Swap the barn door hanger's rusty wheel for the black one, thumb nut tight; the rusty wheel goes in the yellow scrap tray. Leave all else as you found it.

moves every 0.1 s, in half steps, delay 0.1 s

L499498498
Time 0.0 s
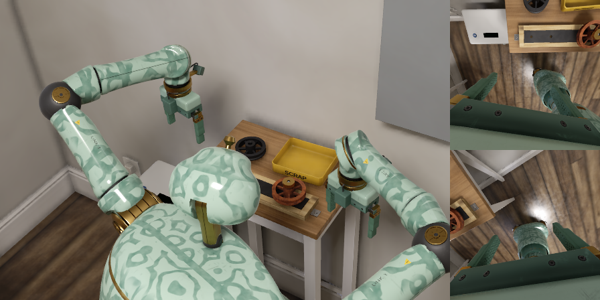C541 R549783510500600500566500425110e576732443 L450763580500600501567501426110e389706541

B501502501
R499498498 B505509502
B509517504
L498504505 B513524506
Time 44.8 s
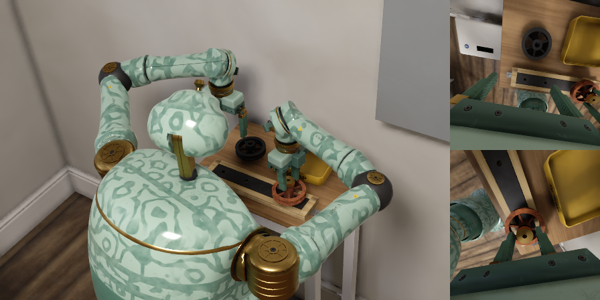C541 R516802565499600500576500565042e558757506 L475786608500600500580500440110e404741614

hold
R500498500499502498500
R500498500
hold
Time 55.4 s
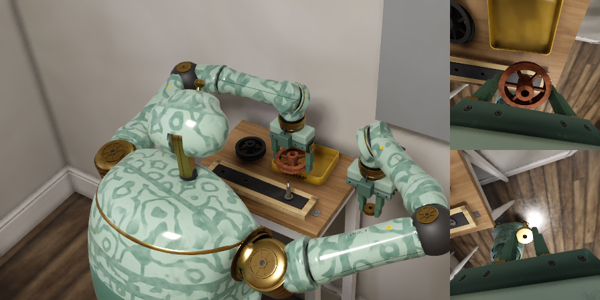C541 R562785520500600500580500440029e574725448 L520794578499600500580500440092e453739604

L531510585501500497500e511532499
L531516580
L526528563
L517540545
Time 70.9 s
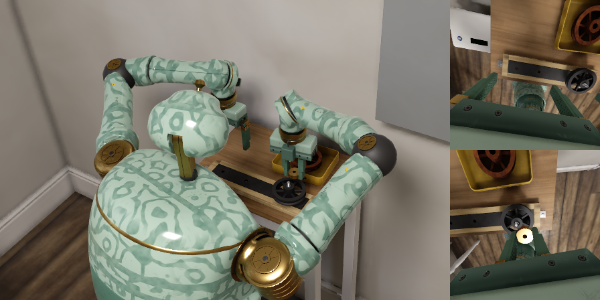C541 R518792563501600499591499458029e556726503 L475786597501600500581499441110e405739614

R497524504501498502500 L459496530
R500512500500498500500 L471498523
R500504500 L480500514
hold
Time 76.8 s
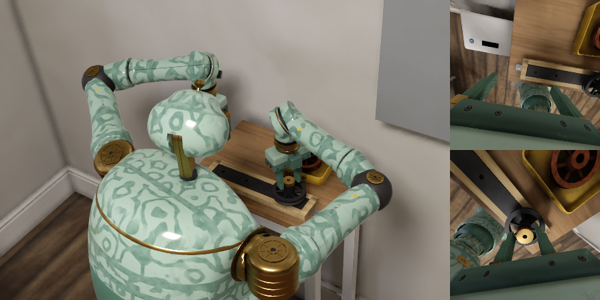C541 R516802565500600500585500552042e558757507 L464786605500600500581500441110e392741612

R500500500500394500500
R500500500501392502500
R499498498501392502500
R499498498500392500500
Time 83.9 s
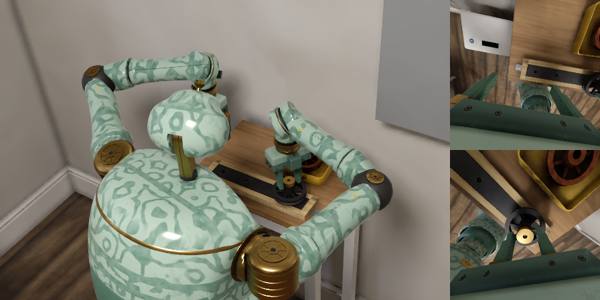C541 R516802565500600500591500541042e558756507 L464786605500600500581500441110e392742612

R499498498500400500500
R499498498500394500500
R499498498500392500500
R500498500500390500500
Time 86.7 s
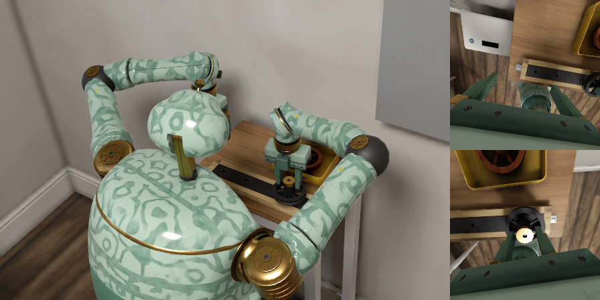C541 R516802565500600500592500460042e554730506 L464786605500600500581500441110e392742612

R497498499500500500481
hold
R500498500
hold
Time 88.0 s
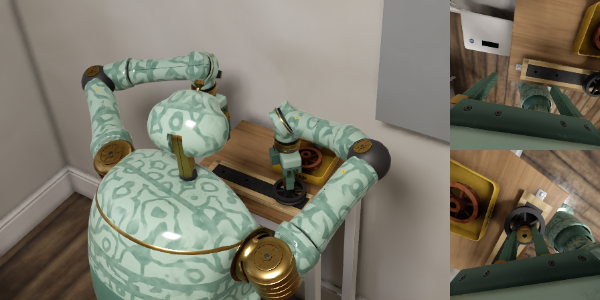C541 R516802566500600500506500400029e556733506 L464786605500600500581500441110e392741612

R503500496499608498500
R502500495497608499500
R502500495497610499500e506520499
R502500495497608499500
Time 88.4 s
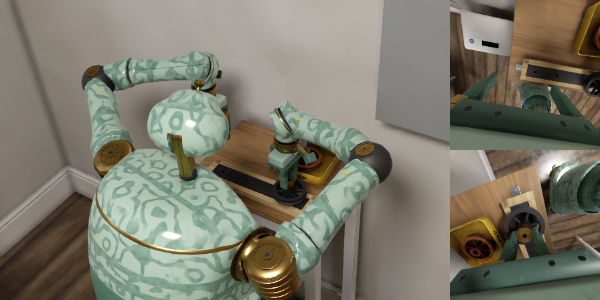C541 R516802566500600501429500429029e556736506 L464786605500600500581500441110e392741612

R501500493497608499500
R501500493497608499500
R499500494498610501500
R498500492498610501500
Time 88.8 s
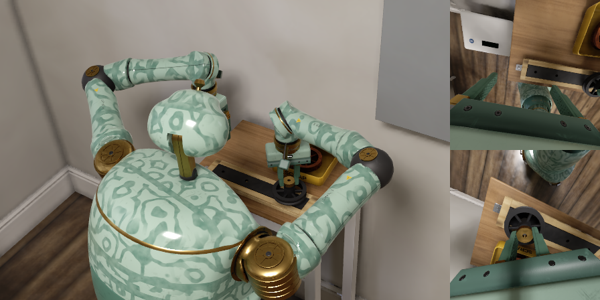C541 R516802566500600501400500504029e557740506 L464786605500600500581500441110e392741612

R498502492496610502500
R497502493496608502500
R497502495498608501500
R497502495498608501500
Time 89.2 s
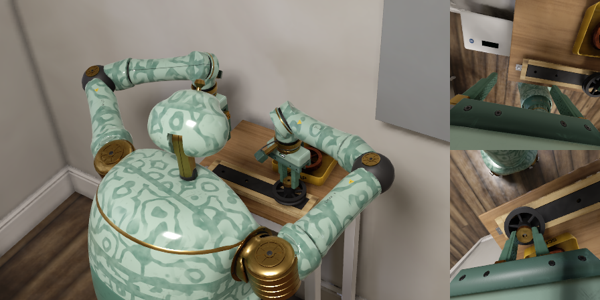C541 R517802566500600501437500578029e558743506 L464786605500600500581500441110e393741612

R496502495498608501500
R496502495498610501500e501532502
R496502497498608501500
R496502497498608501500
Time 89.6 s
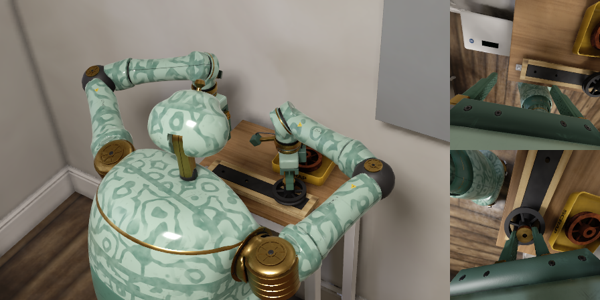C541 R517802565501600500515500599029e559748506 L464786605500600500581500441110e393741612

R496502500500608500500
R496502500500608500500
R496502500501578502500
R498502501501534502500
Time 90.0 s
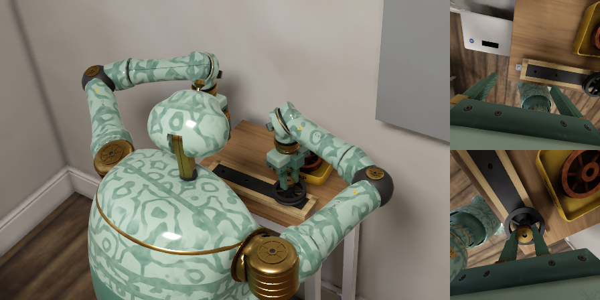C541 R516802565501600500584499555029e558754506 L464786605500600500581500441110e392741612

hold
hold
R500500500500500500500
hold
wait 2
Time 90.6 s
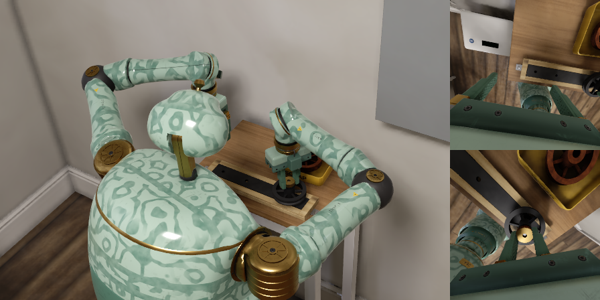C541 R516802565500600500591500540029e558755506 L464786605500600500581500441110e392741612

R500500500500500500500
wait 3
R500500500500498500513
hold
R500500500500500500500
hold
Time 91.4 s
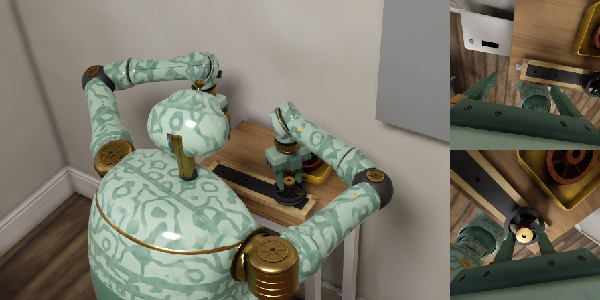C541 R517802565500600500591500541042e558755506 L464786605500600500581500441110e392741612

R499498498500498500500
R497498499500464500500
R496500502501420502500
R498500501501398502500
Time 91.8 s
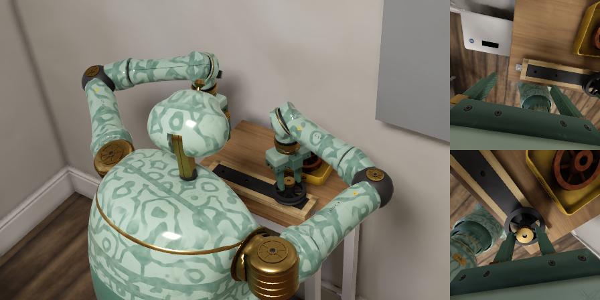C541 R516802565500600500581500558042e558754507 L464786605500600500581500441110e392741612

R499498498500392500500
R499498498500390500500
R500498500500392500500
R500498500500392500500
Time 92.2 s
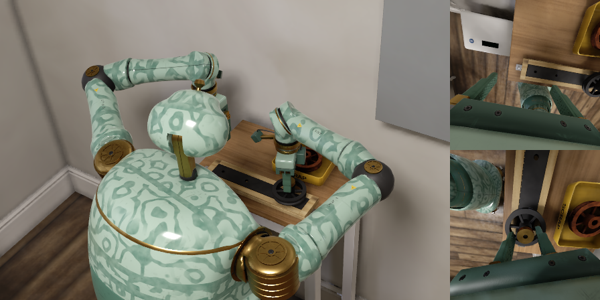C541 R516802565500600500512500599042e558749506 L464786605500600500581500441110e392741612

R499498498501392502500
R499500498501392502500
R499498498500392500500
R499498498500392500500
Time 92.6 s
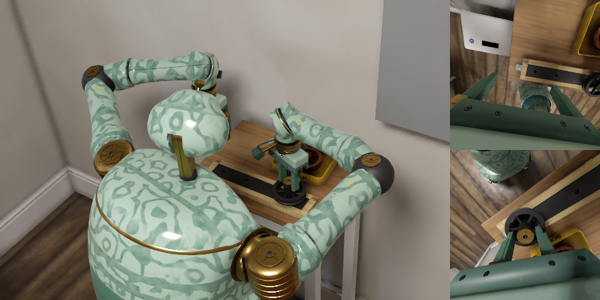C541 R516803565500600500435500576042e558744506 L464786605500600500581500441110e392741612

R500498500501392502500
R500498500501392502500
R499500498500392500500
R499500498503390501500
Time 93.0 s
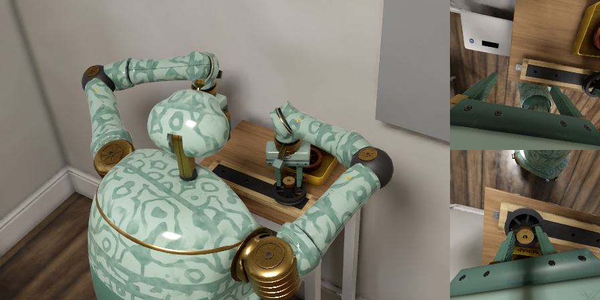C541 R516802565500600500400500503042e557739506 L464786605500600500581500441110e392741612

R500498500501390502500
R500498500500392500500
R500498500500392500500
R499498498501392502500
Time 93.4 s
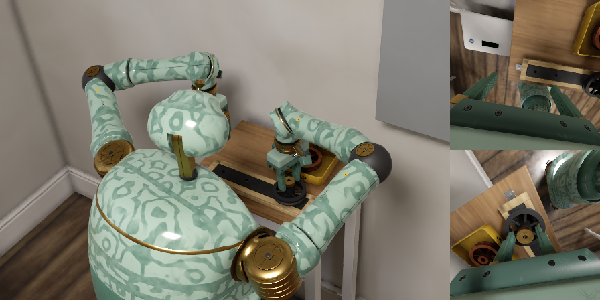C541 R516802565500600500432500427042e556736506 L464786605500600500581500441110e392741612

R499498498501392502500
R499498498500392500500
R497500499500392500500
R500500500501390502500
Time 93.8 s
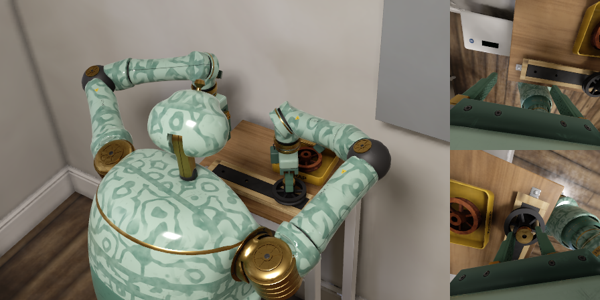C541 R516802565500600500508500400042e555733506 L464786605500600500581500441110e392741612

R502498499501390502500
R502498499500392500500
R499498498500394500500
R497498499500426500500
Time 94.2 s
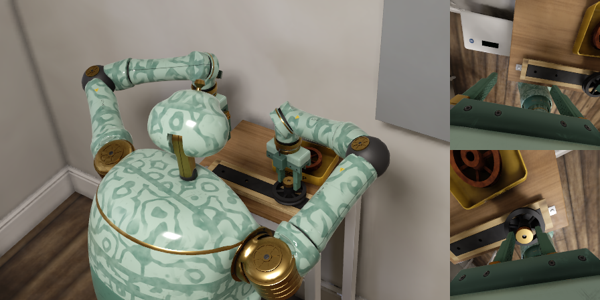C541 R516802565500600500579500439042e555731506 L464786605500600500581500441110e392741612

R500498500500468500500
hold
R499500498
R499500498500502500481
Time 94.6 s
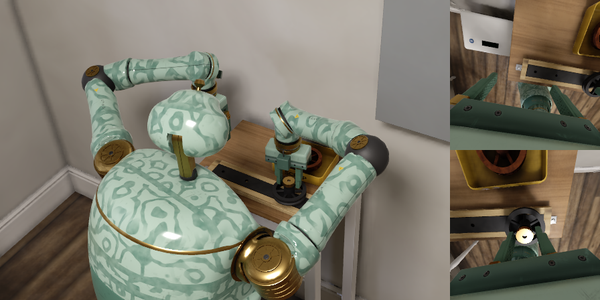C541 R516802566500600500592500460042e554730506 L464786605500600500581500441110e392741612

hold
hold
hold
hold
R500498500500532500500
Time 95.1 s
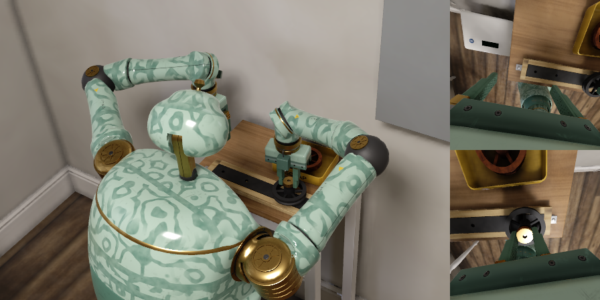C541 R516802565500600500591500460029e554730506 L464786605500600500581500441110e392741612

R500498500500578500500
R500500500499602498500
R500500500499608498500e504512500
R500500500499610498500
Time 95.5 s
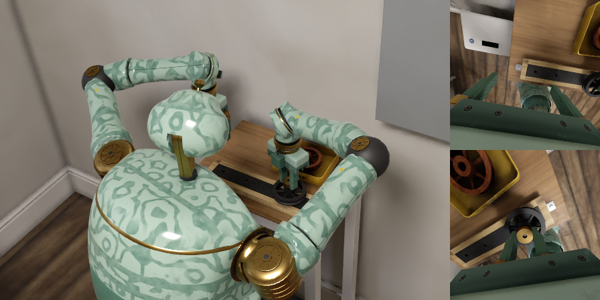C541 R516802566500600500553500415029e555731506 L464786605500600500581500441110e392741612

R501500497499610498500
R501500497499608498500
R501500497499608498500
R501500497499610498500
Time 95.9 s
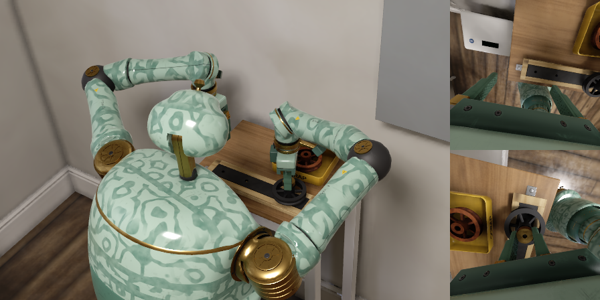C541 R516802566500600500473500404029e556734506 L464786605500600500581500441110e392741612

R501500497499610498500
R501500497497610499500e504518500
R501500497498608501500
R499500498500608500500
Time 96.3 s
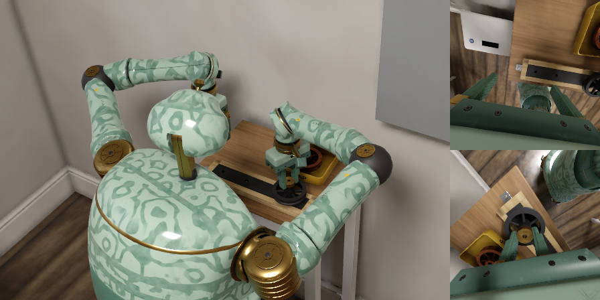C541 R516802566500600500410500456029e557737506 L464786605500600500581500441110e392741612

R499500498499608498500
R499500498498610501500
R499500498500608500500
R498500496499608498500
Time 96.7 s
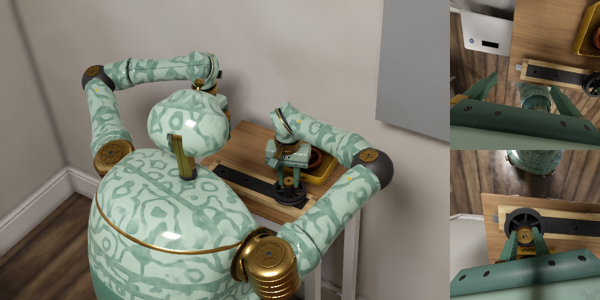C541 R516802566500600500407500538029e557740506 L464786605500600500581500441110e392741612

R499500498498608501500
R499500498498610501500
R499500498499608498500e503524501
R499500498499608498500
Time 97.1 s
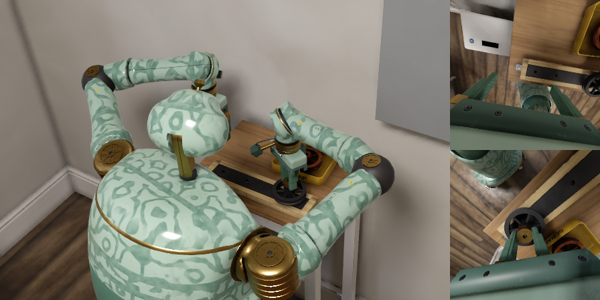C541 R516802566500600501466500594029e558744506 L464786605500600500581500441110e392741612

R497500499498608501500
R497500499498608501500
R497500499500610500500
R497500499500608500500
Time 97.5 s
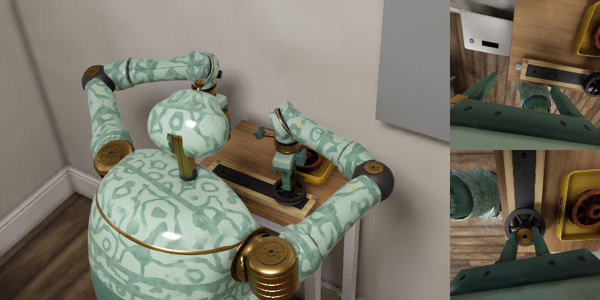C541 R516803565500600500547500588029e558749506 L464786605500600500581500441110e392741612

R497500499500608500500
R497500499500576500500
R498500501500530500500
hold
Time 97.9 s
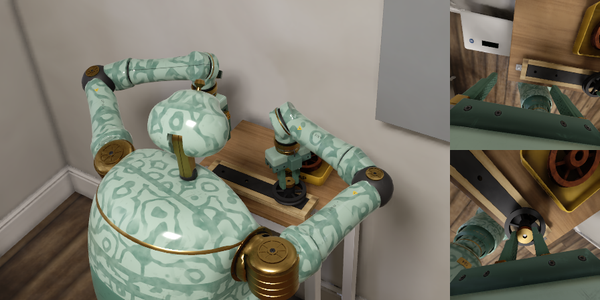C541 R516803565500600500591500542029e558754507 L464786605500600500581500441110e392741612

hold
R498500501500498500513
hold
hold
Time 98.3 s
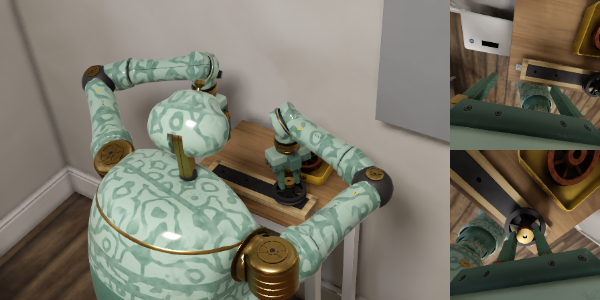C541 R516803565500600500591500541042e558754507 L464786605500600500581500441110e392741612

hold
hold
R501498497500468500500
R501498497500422500500
R499498498501396502500
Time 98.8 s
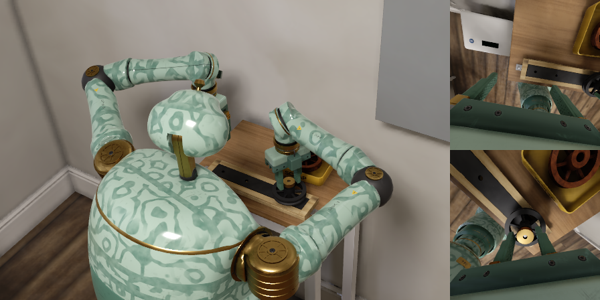C541 R516803565500600500586500550042e558753507 L464786605500600500581500441110e392741612

R499498498501392502500
R500498500500392500500
R500498500500392500500
R499500498500392500500
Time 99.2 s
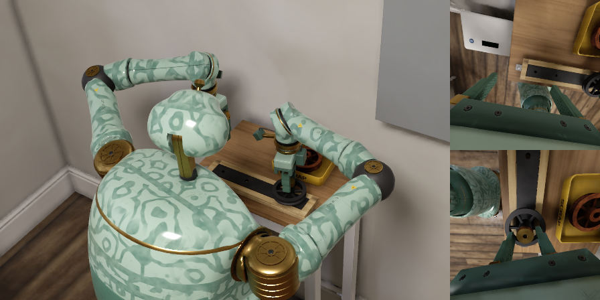C541 R516803565500600500523500597042e558748506 L464786605500600500581500441110e392741612

R499500498500390500500
R500498500501390502500
R500498500501392502500
R500498500502394499500
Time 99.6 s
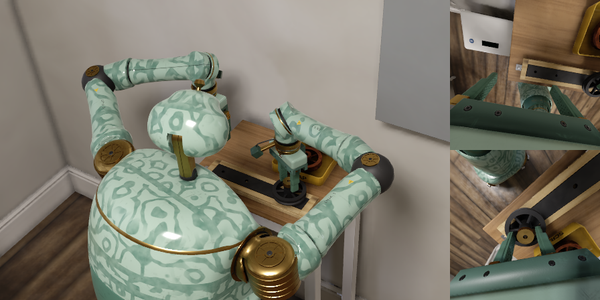C541 R516803565500600500442500582042e558743506 L464786605500600500581500441110e392741612

R499498498502392499500
R499498498500392500500e499490498
R499498498501392502500
R500500500501392502500
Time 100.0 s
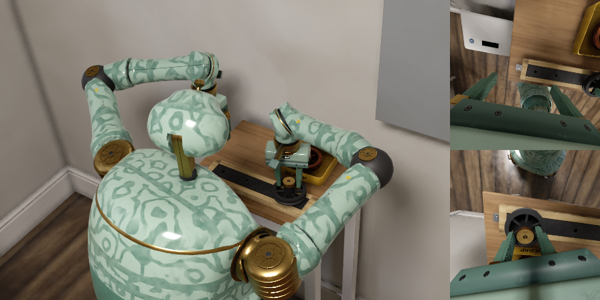C541 R516803565501600500401501513042e557739506 L464786605500600500581500441110e392741612

R500500500500392500500
R499498498500390500500
R499498498500390500500
R499498498501392502500
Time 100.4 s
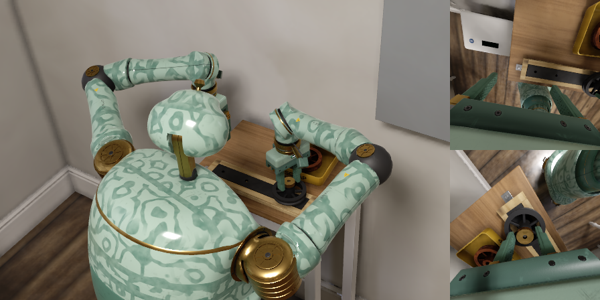C541 R516803565500600500424500435042e556736506 L464786605500600500581500441110e392741612

R500498500501392502500
R500498500500392500500
R498498501500392500500
R499500498500392500500
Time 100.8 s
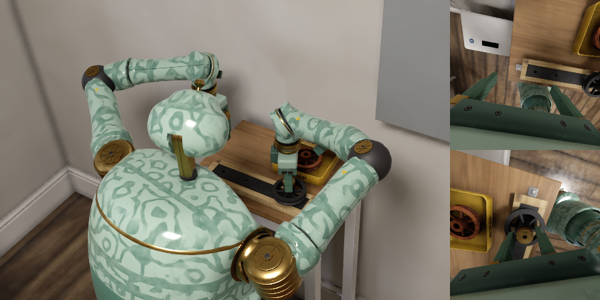C541 R516802566500600500498500400042e555733506 L464786605500600500581500441110e392741612

R499500498501392502500
R499498498501392502500
R500498500500392500500
R500498500500424500500
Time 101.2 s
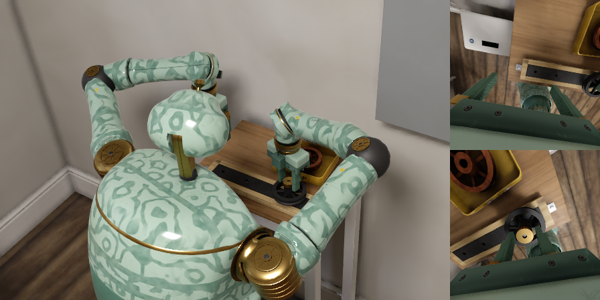C541 R516802565500600500572500431042e555731506 L464786605500600500581500441110e392741612

R500498500500470500500
R499500498500494500500
R499500498
R499498498500500500481
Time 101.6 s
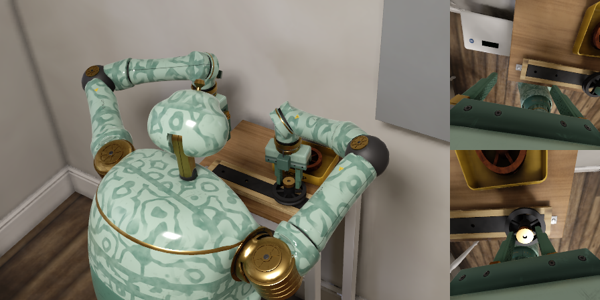C541 R516802566500600500592500460042e554730506 L464786605500600500581500441110e392741612

hold
hold
hold
R500498500500502500500
R500498500500534500500
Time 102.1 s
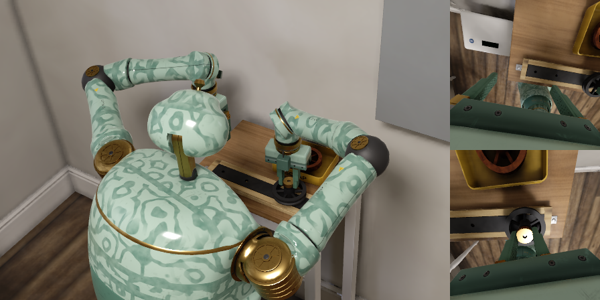C541 R516802565500600500592500460029e554730506 L464786605500600500581500441110e392741612

R499500498499578498500
R499500498499602498500
R501500497499608498500
R501500497499608498500
